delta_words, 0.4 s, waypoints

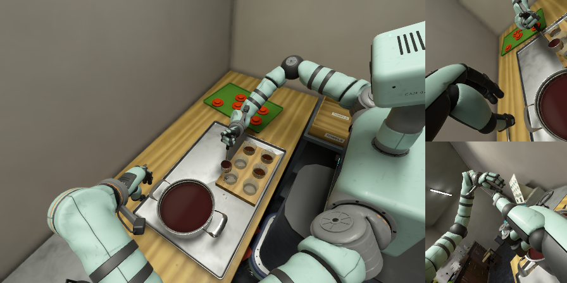R 75 530 432, 35 -22 -91, -94 -5 -35, 0, tips 54 80 67, 19 38 47, 4 38 45. L -180 464 244, -1 98 18, -18 17 -97, 27, tips 12 -19 105, 17 -58 105, 4 -59 105. Base. Camera 772, -1 76 65, 100 2 0

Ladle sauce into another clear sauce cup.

R right 44 down 14 away 56 cw 3 tipleft 1t500500500i500502500m500502500 L right 0 tipaway 0 close 1t500500500i499500500m500500500 B500500500
